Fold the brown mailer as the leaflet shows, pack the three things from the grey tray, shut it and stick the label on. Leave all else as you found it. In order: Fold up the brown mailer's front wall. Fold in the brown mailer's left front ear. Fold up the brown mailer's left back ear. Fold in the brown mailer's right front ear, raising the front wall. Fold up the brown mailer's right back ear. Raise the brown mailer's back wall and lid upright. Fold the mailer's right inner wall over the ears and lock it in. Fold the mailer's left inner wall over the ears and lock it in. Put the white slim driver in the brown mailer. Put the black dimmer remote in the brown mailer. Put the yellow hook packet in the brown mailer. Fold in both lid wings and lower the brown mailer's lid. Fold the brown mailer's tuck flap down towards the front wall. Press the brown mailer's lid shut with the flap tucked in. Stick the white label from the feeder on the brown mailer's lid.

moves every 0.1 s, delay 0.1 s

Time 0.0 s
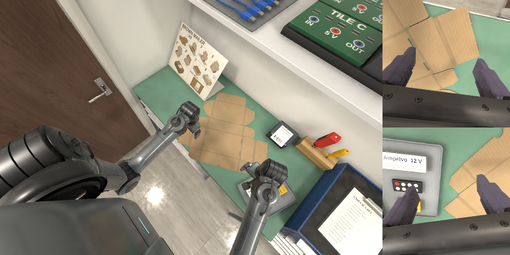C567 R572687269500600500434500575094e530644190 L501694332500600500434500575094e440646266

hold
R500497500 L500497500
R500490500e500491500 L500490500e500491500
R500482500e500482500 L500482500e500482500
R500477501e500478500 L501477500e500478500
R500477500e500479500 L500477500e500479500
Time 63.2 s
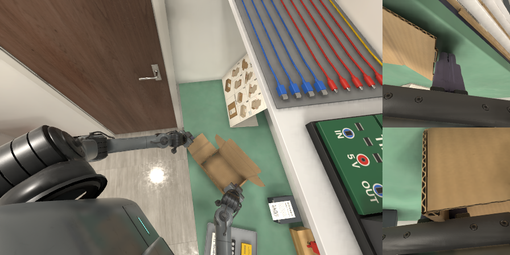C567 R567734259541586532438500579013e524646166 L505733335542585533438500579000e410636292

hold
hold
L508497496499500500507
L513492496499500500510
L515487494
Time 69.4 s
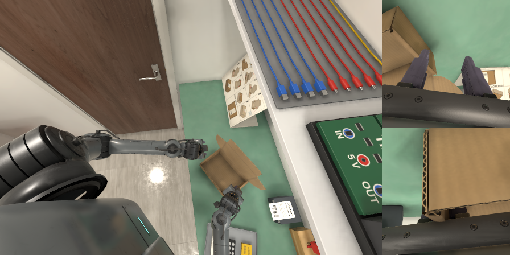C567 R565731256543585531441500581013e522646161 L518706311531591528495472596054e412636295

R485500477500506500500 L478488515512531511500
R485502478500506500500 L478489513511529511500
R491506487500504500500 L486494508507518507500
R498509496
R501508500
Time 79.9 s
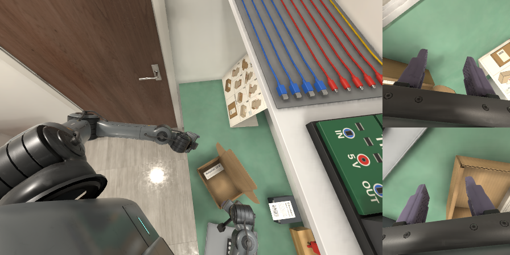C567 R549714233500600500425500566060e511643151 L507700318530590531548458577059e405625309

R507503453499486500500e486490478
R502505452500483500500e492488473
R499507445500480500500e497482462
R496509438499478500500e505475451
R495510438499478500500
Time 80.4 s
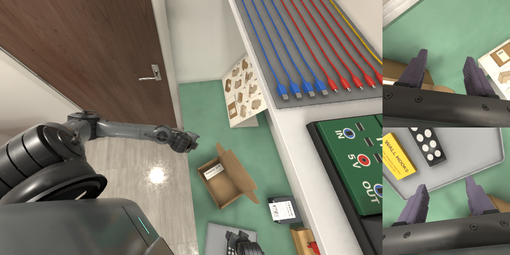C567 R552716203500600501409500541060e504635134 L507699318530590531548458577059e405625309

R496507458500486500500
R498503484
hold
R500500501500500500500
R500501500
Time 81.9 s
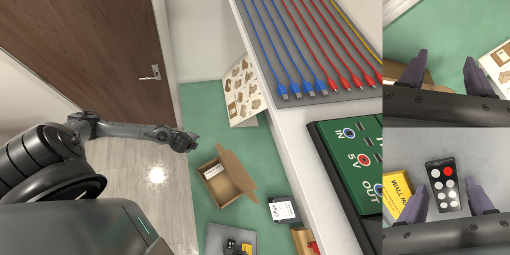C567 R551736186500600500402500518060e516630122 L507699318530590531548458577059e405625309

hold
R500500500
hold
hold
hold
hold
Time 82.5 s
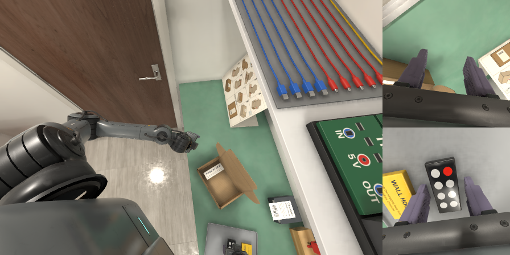C567 R551736186500600500402500518056e516630122 L507700318530590531548458577059e405625309

hold
R500499500
R500495500
R500489500
R500480500
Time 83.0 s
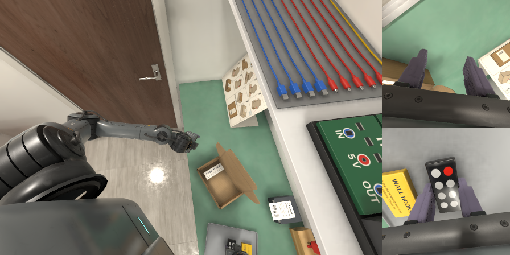C567 R551734187500600500402500518039e516630122 L507699318530590531548458577059e405625309

R500473500
R500479499
hold
R500499500
R500500501
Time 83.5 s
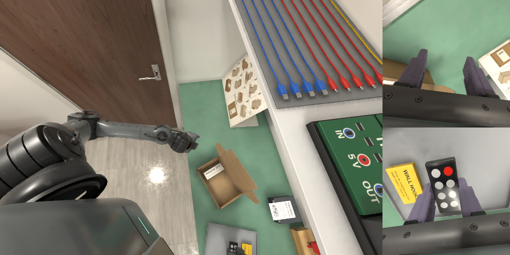C567 R551725186500600500402500518039e512628120 L507700318530590531548458577059e405625309

hold
hold
R502488525500510500500
R504476549500520500500
R503474557500523500500
R502478552499522500500
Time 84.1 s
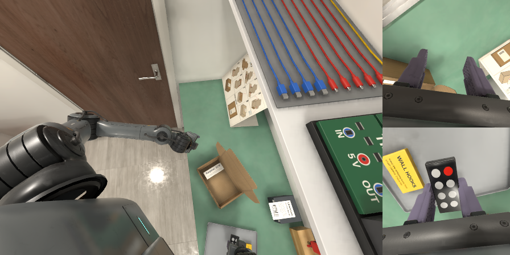C567 R552720197500600500405500532039e506634130 L507700318530590531548458577059e405625309

R500486549499520500500
R497494550500517500500
R493496554501515500500
R490495561501515500500
R488496566500515500500
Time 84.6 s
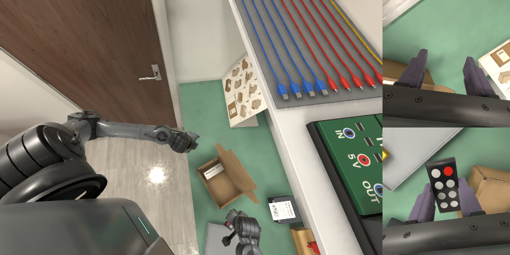C567 R551713226500600500423500564039e509643150 L507700318530590531548458577059e405625309

R488498567500514500500
R488501561501514500500
R488506555501514500500
R489518543500511500500
R492530532500507500500
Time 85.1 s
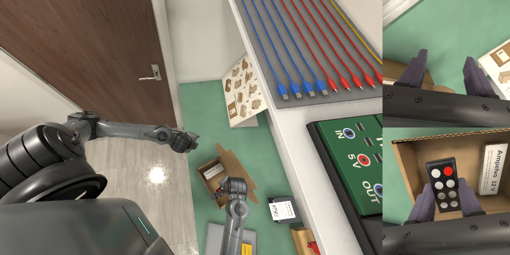C567 R546713258500600500442500582039e522646175 L507699318530590531548458577059e405625309

R495544517501504500500
R498550505
R500537498
R500518499501499500510
R500506499501499500507
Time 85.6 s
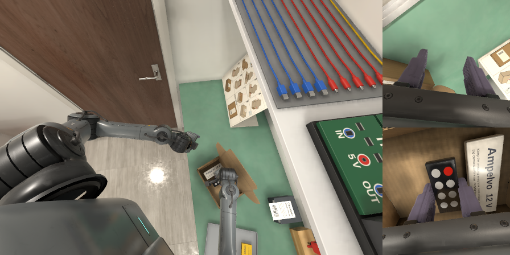C567 R543734270500600499451500587039e527644188 L507699318530590531548458577059e405625309

R500501500500500500500
hold
R500496500
R500473499
R501451497500499500505
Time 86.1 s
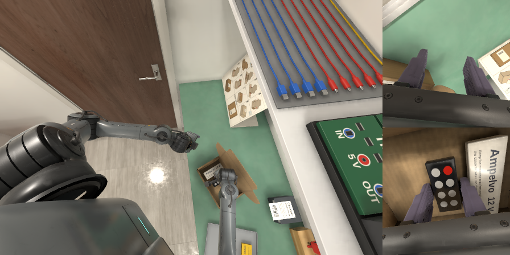C567 R543735270500600500450500587046e527644188 L507699318530590531548458577059e405625309

R505450484500497500500
R511462468500493500512
R516478453500488500500
R519491443499485500506
R521500435499483500500
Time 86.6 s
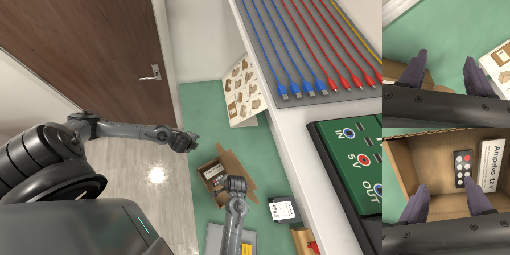C567 R546714260500600501444500583058e521646171 L507700318530590531548458577059e405625309

R523504431499483500506
R522505433500483500500
R520505437500483500500
R517504443499483500500e482492481
R515503447499483500500e486493486
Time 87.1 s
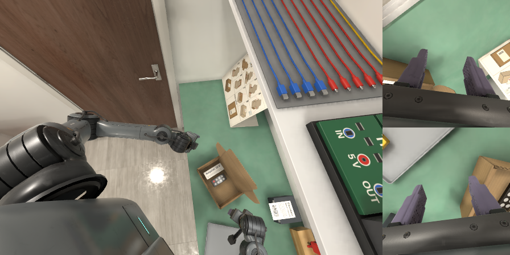C567 R558715221500600501418500558070e507643151 L507700318530590531548458577059e405625309

R515505444500482500500e488493485
R514508438500482500503
R516509435499482500500
R515508440499483500500
R509505464500490500500
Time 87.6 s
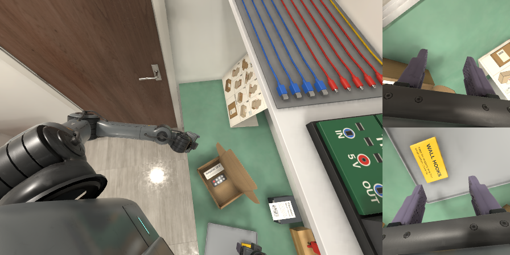C567 R567718188500600500404500526073e502638141 L507700318530590531548458577059e405625309

R503502488
hold
hold
hold
hold
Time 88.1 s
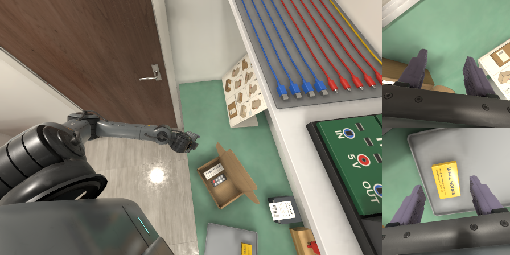C567 R569719179500600500402500518073e504636136 L507700318530590531548458577059e405625309

hold
R501513508
R502526515
R502532511
R501531505
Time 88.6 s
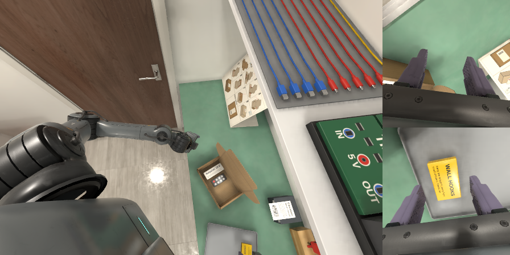C567 R569727183500600500402500518073e508636134 L507700318530590531548458577059e405625309

R500523500
R500512499
R501505500
hold
hold
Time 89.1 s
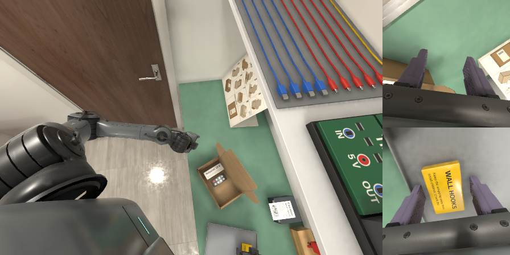C567 R570736183500600500402500518073e514636133 L507700318530590531548458577059e405625309

R500500500500500500469
hold
hold
hold
hold
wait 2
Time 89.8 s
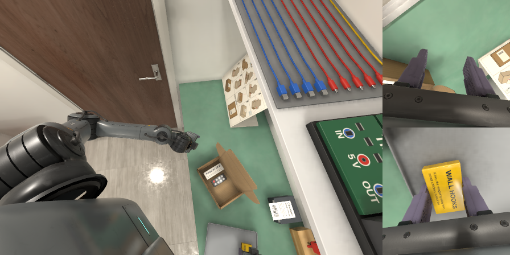C567 R570736183500600500402500518049e514637133 L507700318530590531548458577059e405625309

hold
R500499500
R500494500500500500504
R499487500
R499478500
R500472500
R500482500
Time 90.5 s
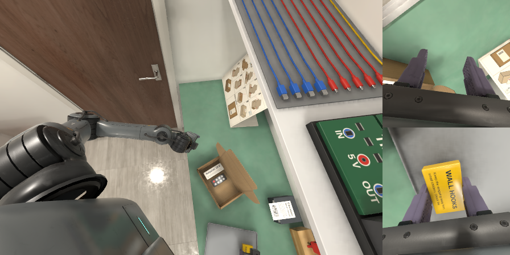C567 R570732183500600500402500518049e511636133 L507700318530590531548458577059e405625309

R500495500
hold
hold
hold
hold
R493490524500508500500
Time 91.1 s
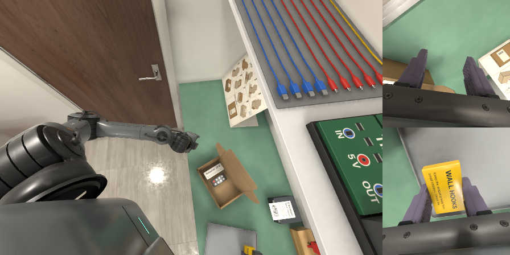C567 R570725183500600500402500518049e509637134 L507700318530590531548458577059e405625309

R485480547500516500500
R482477558500518500500
R484478555500519500500
R485484555500519500500
R484490557500519500500
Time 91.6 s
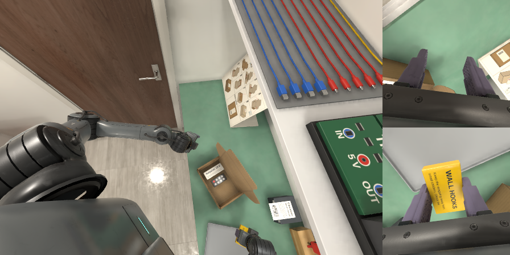C567 R563716205500600500410500543049e502641147 L507700318530590531548458577059e405625309

R484493559500520500500
R485494561500522500500
R486496562500522500500
R486502559501521500500
R487516550501517500500
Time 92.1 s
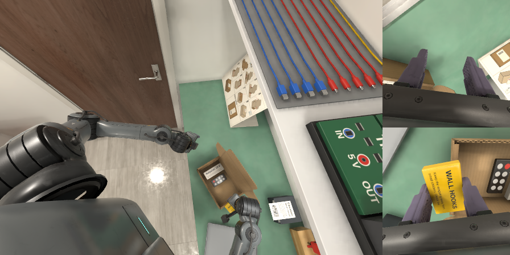C567 R554712242500600499437500578049e515645160 L507700318530590531548458577059e405625309

R489530539501512500500
R494545522501506500500
R498552508
R500538500
R500518499501500500510
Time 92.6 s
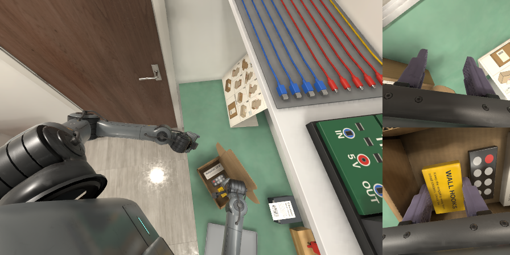C567 R550733256500600499450501587049e525646176 L507700318530590531548458577059e405625309

R500506499500500500507
R499502499
hold
R500496499
R501472499
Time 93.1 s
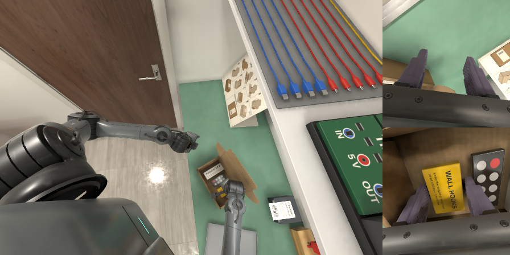C567 R550736256500600500450500587057e525646177 L507700318530590531548458577059e405625309

R501449497500499500500
R505449487500492498500
R510460477499484495500
R512473473499476491500
R512481474499468489503
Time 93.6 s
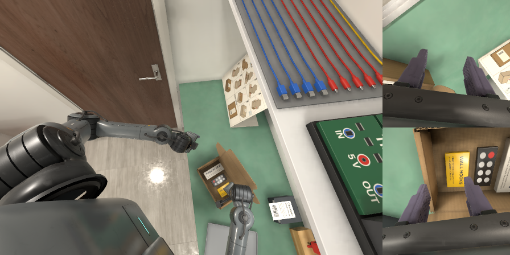C567 R553713250506600500437503577056e523646166 L507700318530590531548458577059e405625309

R513486473498465489500
R513488472498465489500
R512489472498466489500
R513489472499466489500
R513489473499465489500
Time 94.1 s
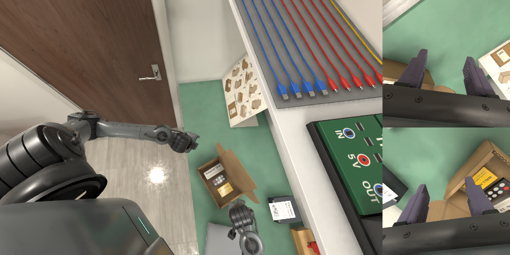C567 R559706234526596508405523522059e541639144 L507700318530590531548458577059e405625309

R512490473499465489500
R511490472499466489500e561445479
R511490473499469490500e539452480
R505494483499481494500
R503498496500494498500
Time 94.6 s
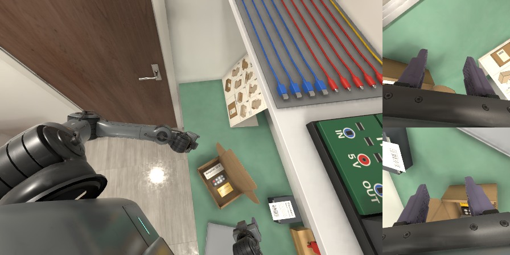C567 R565700219534591525417542464059e573612130 L507700318530590531548458577059e405625309

hold
R500500500500500500500
hold
B499501499
B492505492
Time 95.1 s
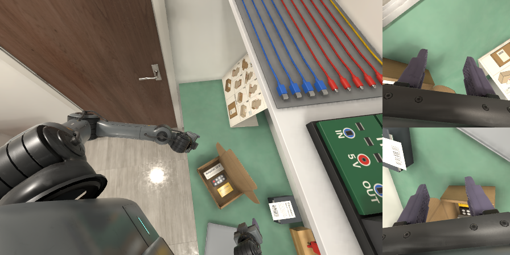C567 R566700219534590526418542462059e575610129 L507699318530590531548458577059e405625309

B480513478
B468522464
B460527456
B458529454
L500500500 B462526458
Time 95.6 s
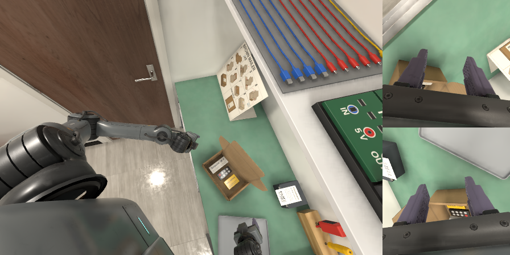C567 R565700219534590526418542462059e579610131 L507700318530590531548458577059e406625308

B470520468
B484510482
hold
hold
hold
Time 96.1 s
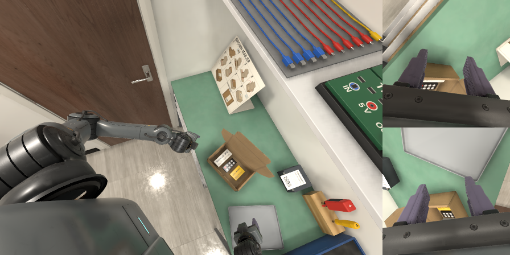C567 R566700219535590526418542462059e574610129 L507699318530590531548458577059e405625309

hold
hold
hold
R513497512499497501500 L514495512499506502500
R526494524499494501500 L527489524498511503500
